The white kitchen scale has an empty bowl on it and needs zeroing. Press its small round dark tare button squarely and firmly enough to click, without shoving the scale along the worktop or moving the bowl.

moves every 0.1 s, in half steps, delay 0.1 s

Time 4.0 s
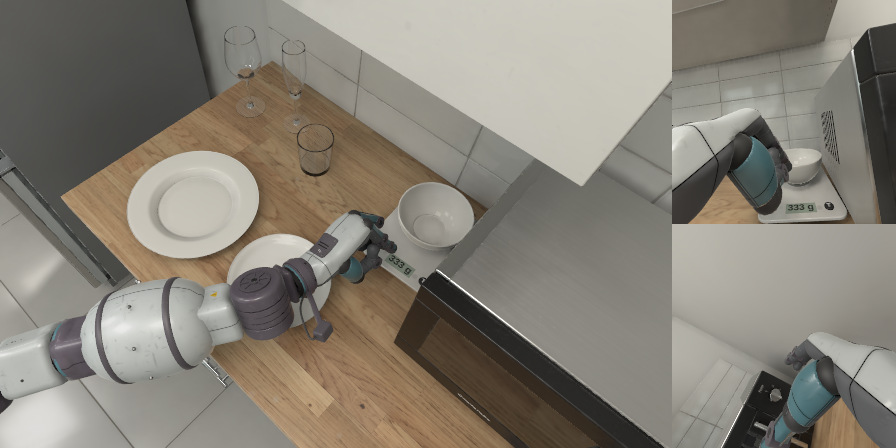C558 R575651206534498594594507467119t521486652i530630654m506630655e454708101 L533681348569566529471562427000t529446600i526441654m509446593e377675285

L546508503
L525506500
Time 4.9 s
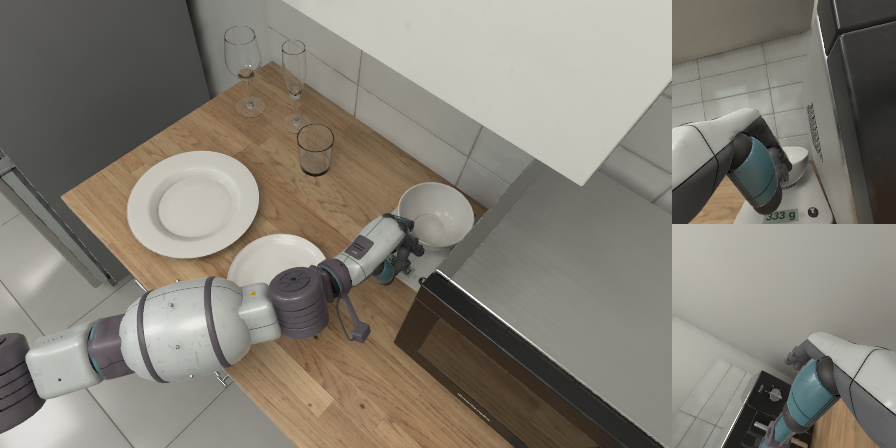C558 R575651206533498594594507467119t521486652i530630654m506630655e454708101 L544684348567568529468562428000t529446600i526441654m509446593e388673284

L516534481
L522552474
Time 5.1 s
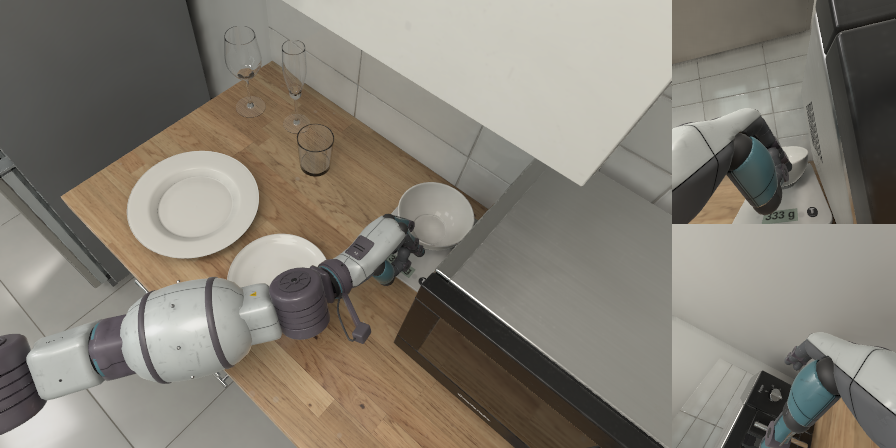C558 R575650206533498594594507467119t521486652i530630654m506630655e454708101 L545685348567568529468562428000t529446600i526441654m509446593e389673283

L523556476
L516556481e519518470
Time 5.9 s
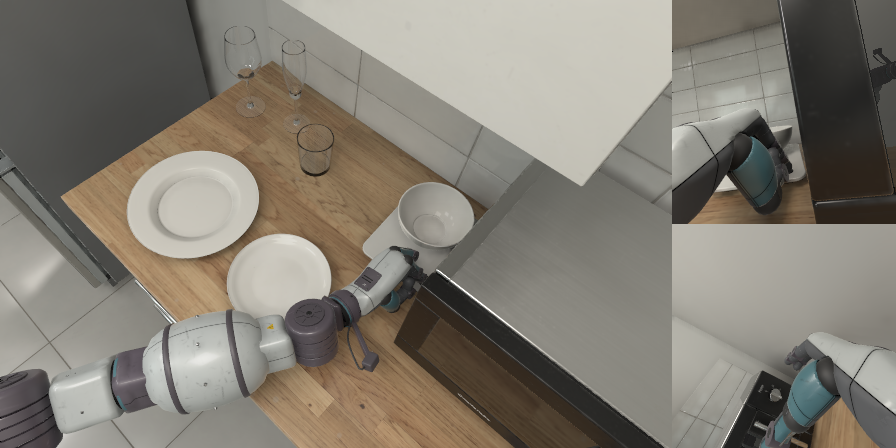C558 R575650206533498594594507467119t521486652i530630654m506630655e454708101 L549702343567568529469562428000t529446600i526441654m509446593e395680273

L500510500
hold
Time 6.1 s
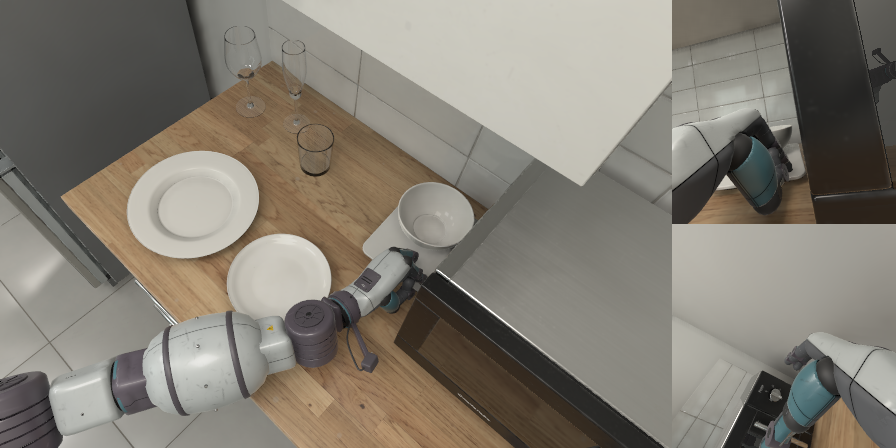C558 R575650206533498594594507467119t521486652i530630654m506630655e454708101 L549703343567568529469562428000t529446600i526440654m509446593e395680273

hold
L499492502
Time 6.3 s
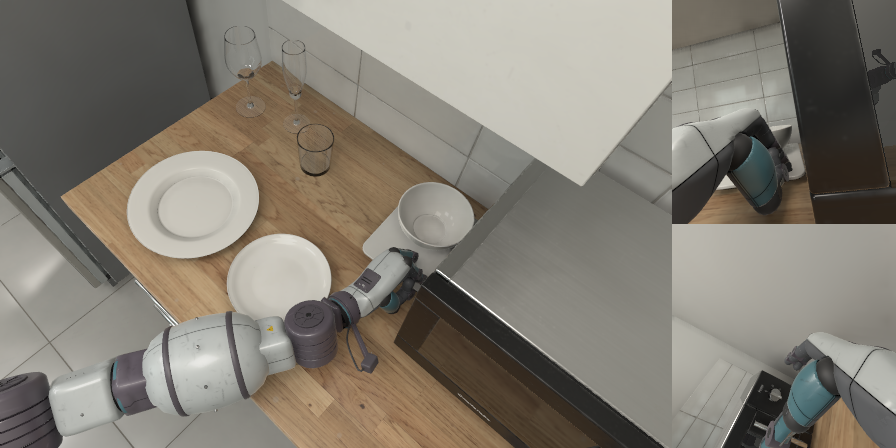C558 R575651206533498594594507467119t521486652i530630654m506630655e454708101 L549703343567568529469562428000t529446600i526440654m509446593e395680273

L497472503
L488442503
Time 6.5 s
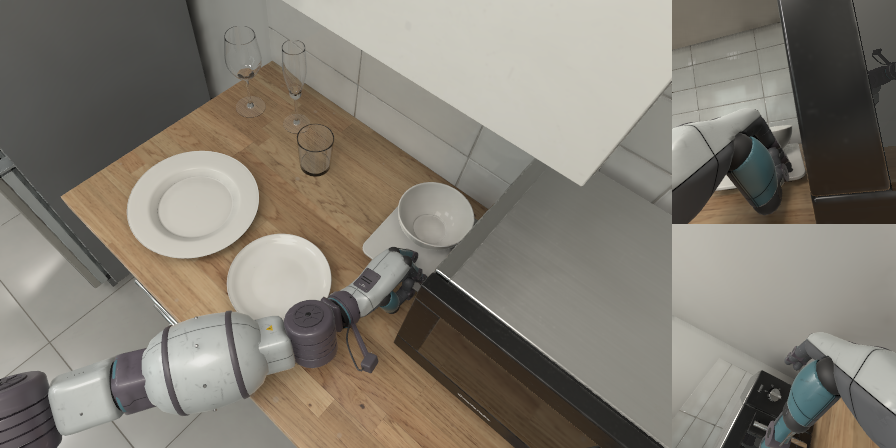C558 R575651206533498594594507467119t521486652i530630654m506630655e454708101 L549702343567568529469562428000t529446600i526440654m509446593e395680273

L477420500e463478542
L456410499502502500500e444476549
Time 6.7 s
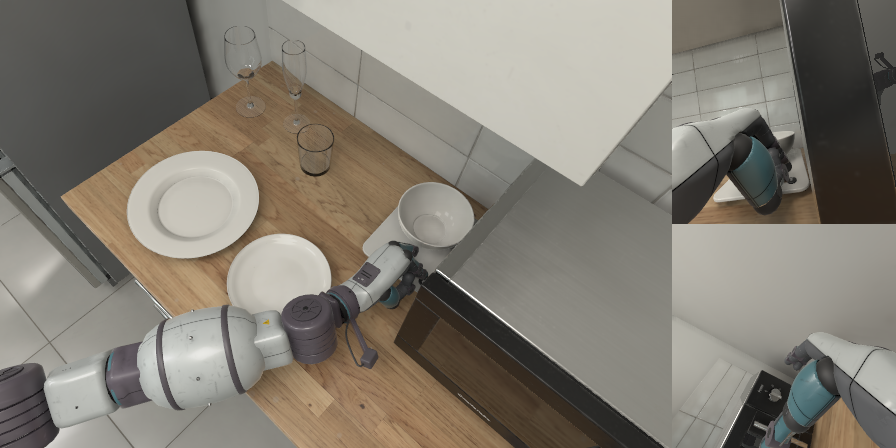C558 R575651206533498594594507467119t521486652i530630654m506630655e454708101 L547695343567568529469562428000t529446600i526440654m509446593e393679275

L439416497e431478546
L425422498500500498500e420482541
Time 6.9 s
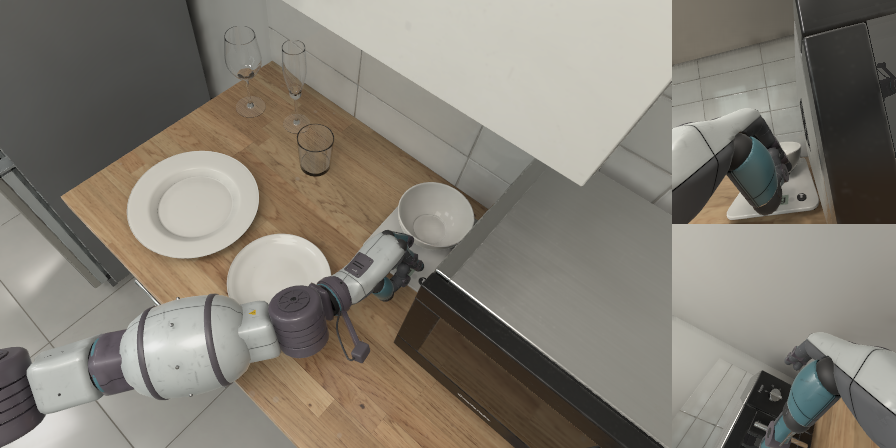C558 R575651206533498594594507467119t521486652i530630654m506630655e454708101 L542686343567568530469562428000t529446600i526440654m509446593e387677280

L418430496
L410444496
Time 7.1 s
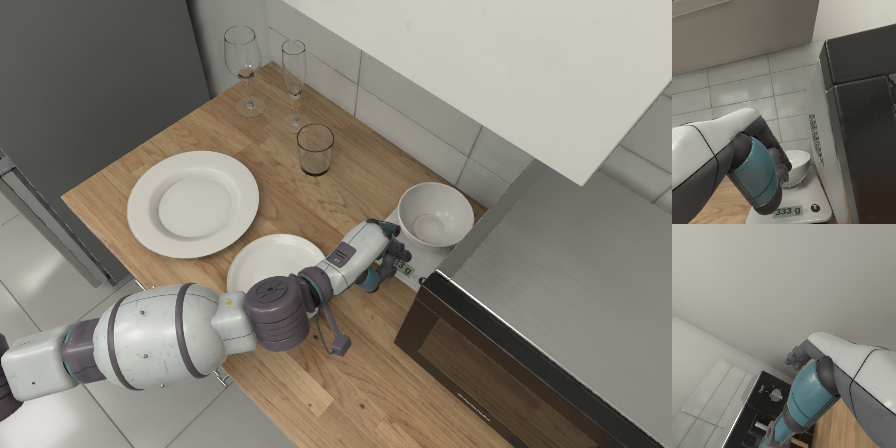C558 R575650206533497594594507467119t521486652i530630654m506630655e454708101 L535678342568567530469563428000t529446600i526440654m509446593e380675285

L408446497
L419458498500502500500e417482523
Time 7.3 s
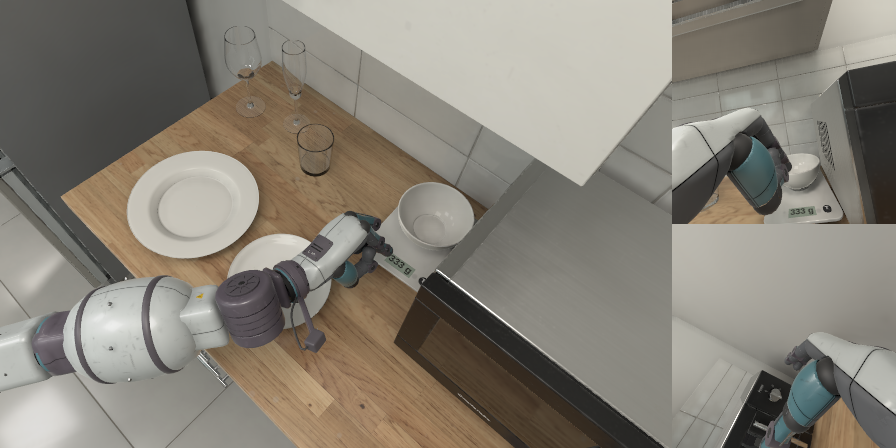C558 R575650206533497594594507467119t521486652i530630654m506630655e454708101 L523670342568567530469563428000t529446600i526440654m509446593e366673289

L438472499e434484517
L465486501e463490509
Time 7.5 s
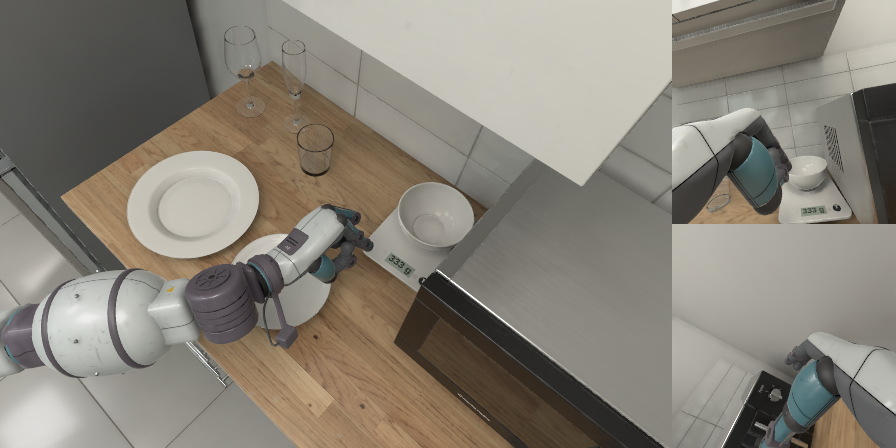C558 R575650206533497594594507467119t521486652i530630654m506630655e454708101 L517668341568567529469563428000t529446600i526440654m509446593e362672290

L488496501500500500500e484496504
Le498500500
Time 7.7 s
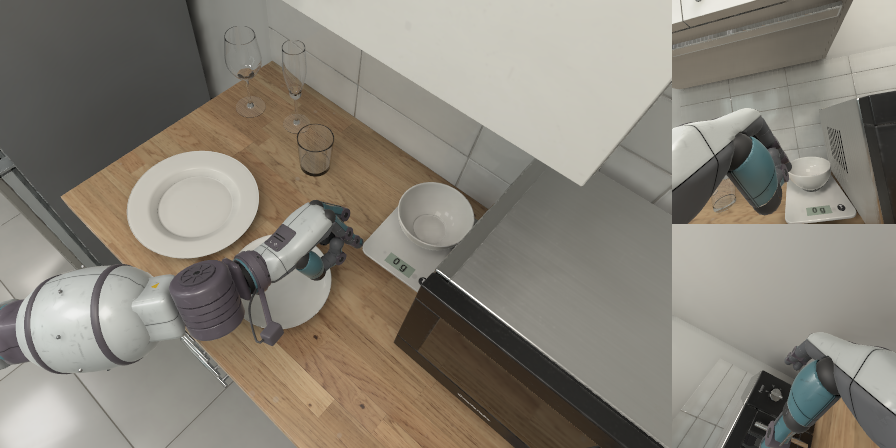C558 R575650206533497594594507467119t521486652i530630654m506630655e454708101 L514666341568567529469563428000t529446600i526440654m509446593e357671291

hold
Li500498501
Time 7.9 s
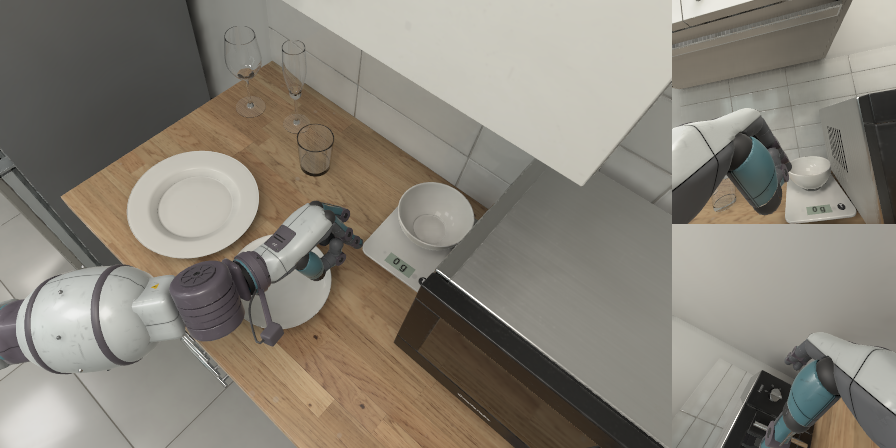C558 R575651206533498594594507467119t521486652i530630654m506630655e454708101 L514667342568567529469563428000t529446600i526440654m509446593e357671291

Lt500498504i499489503m499500505
Lt498509534i497466505m499497524
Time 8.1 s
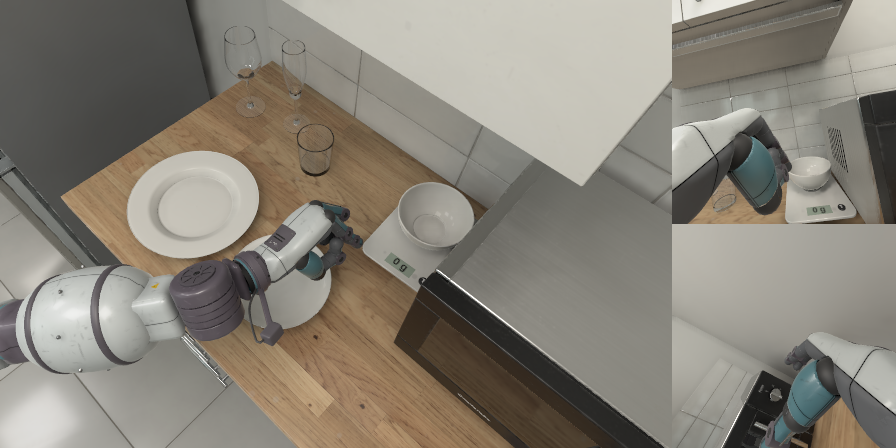C558 R575650206533498594594507467119t521486652i530630654m506630655e454708101 L514666342568567529469563428000t529446600i526440654m509446593e357671291

Lt494538552i500448503m497471550
Lt493560544i504448499m498434553
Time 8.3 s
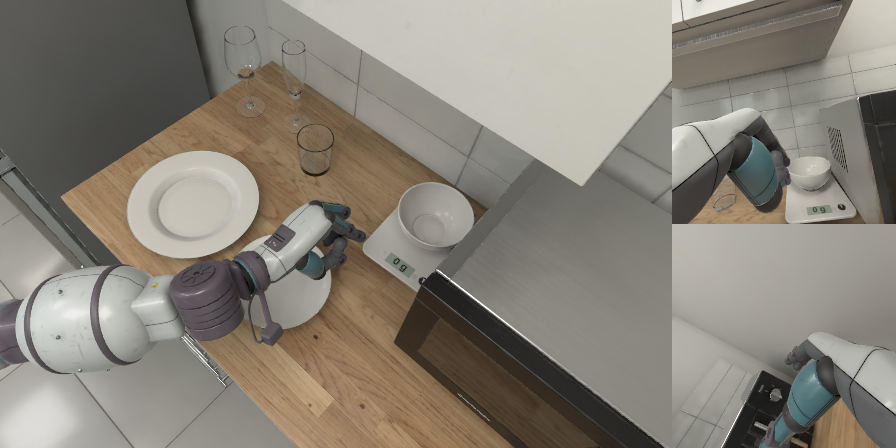C558 R575650206533498594594507467119t521486652i530630654m506630655e454708101 L514666342568567529469563428000t528448621i524422658m508445610e357671291

Lt495558519m499437534
Lt498532502i504478496m500459510
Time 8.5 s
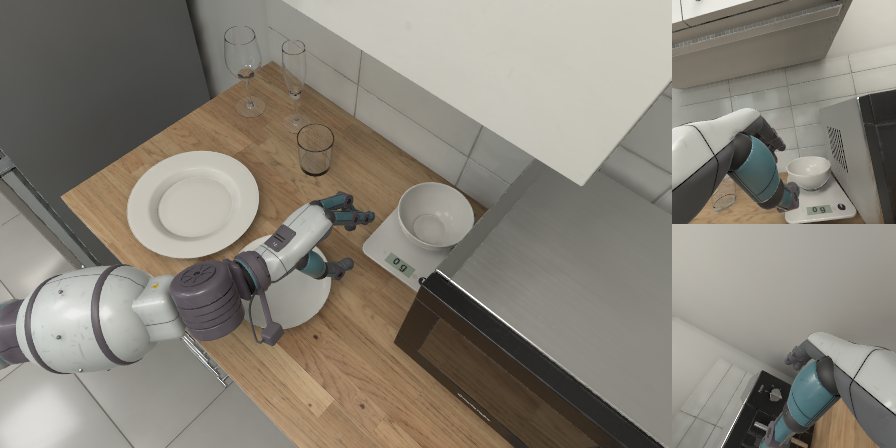C558 R575650206533498594594507467119t521486652i530630654m506630655e454708101 L514667342568567529469563428092t522500654i528384657m506390654e357671291

Lt499512498i502486496m500480500
Lt500505498
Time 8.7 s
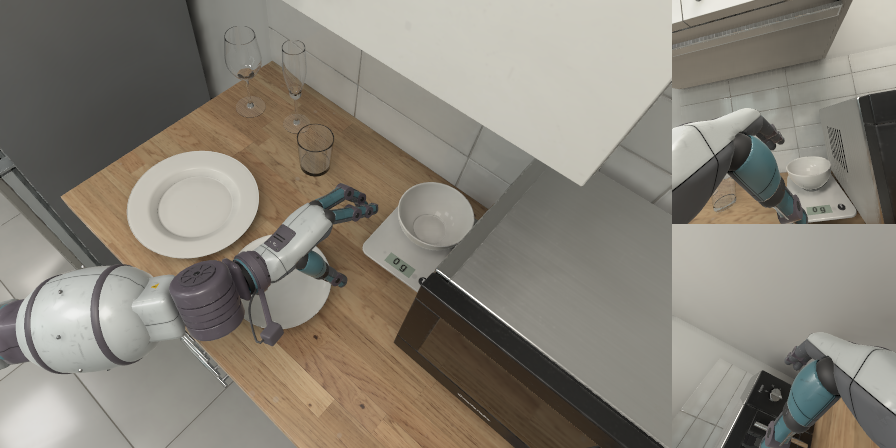C558 R575650206533498594594507467119t521486652i530630654m506630655e454708101 L514666342568567529469563428113t522510653i529376655m506379655e357671291

Lt500503499m500493500
hold
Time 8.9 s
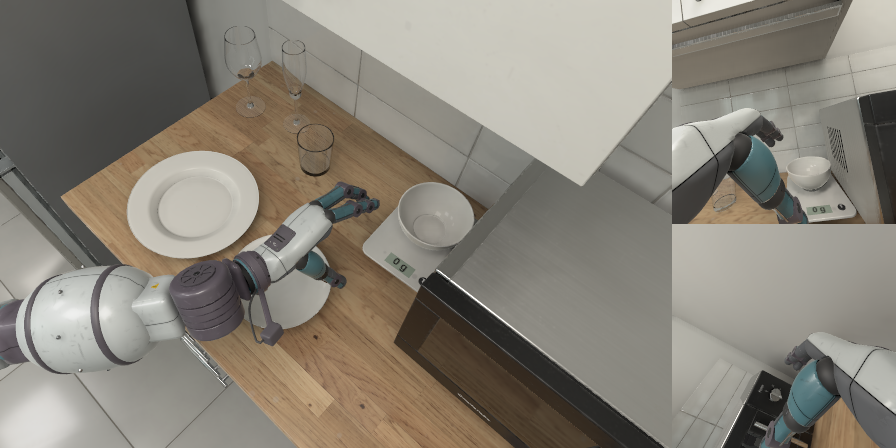C558 R575650206533498594594507467119t521486652i530630654m506630655e454708101 L514667342568567529469563428119t522513652i530370653m506371654e357671291

Lm500499500
hold
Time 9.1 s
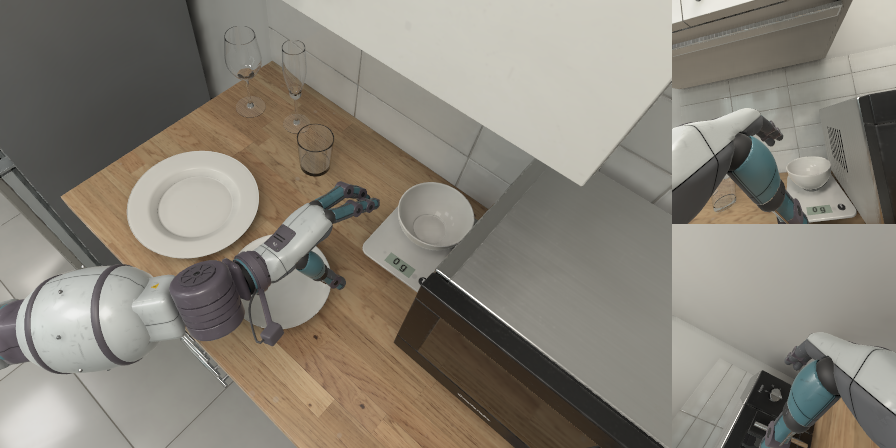C558 R575650206533498594594507467119t521486652i530630654m506630655e454708101 L514667342568567529469563428119t522514652i530370653m506369655e357671291

hold
hold
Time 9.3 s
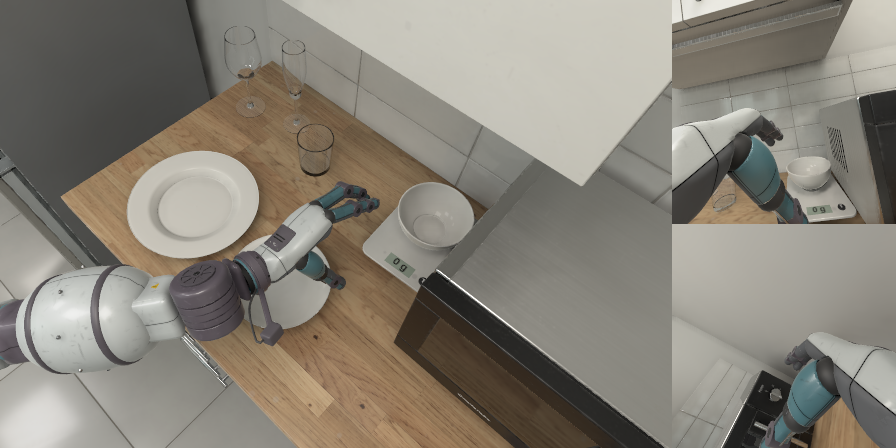C558 R575650206533498594594507467119t521486652i530630654m506630655e454708101 L514667342568567529469563428119t522514652i530370653m506370655e357671291

hold
hold
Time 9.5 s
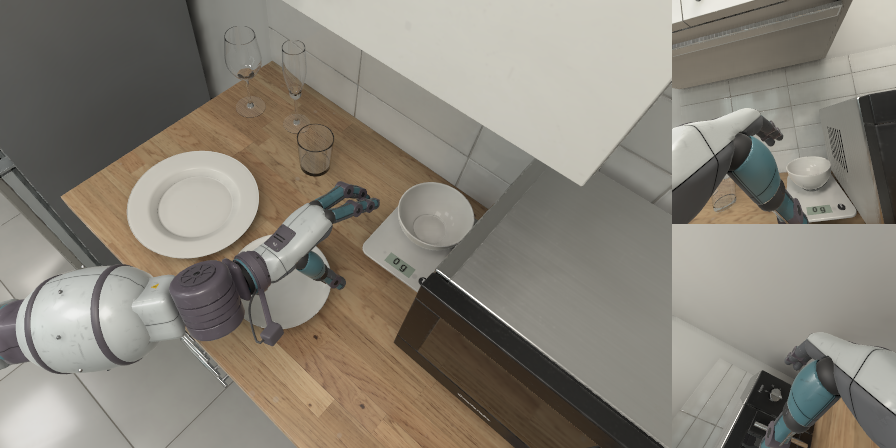C558 R575650206533498594594507467119t521486652i530630654m506630655e454708101 L514667342568567529469563428119t522514652i530370653m506370655e357671291

hold
hold
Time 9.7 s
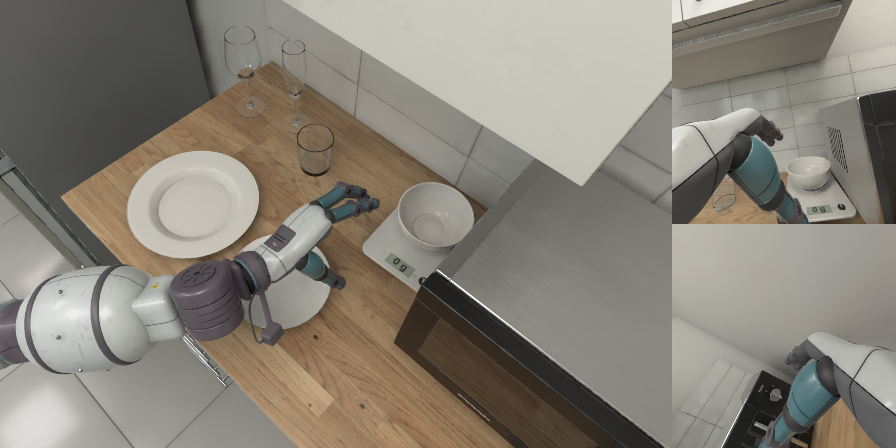C558 R575650206533498594594507467119t521486652i530630654m506630655e454708101 L514667342568567529469563428119t522514652i530370653m506370655e357671291

done
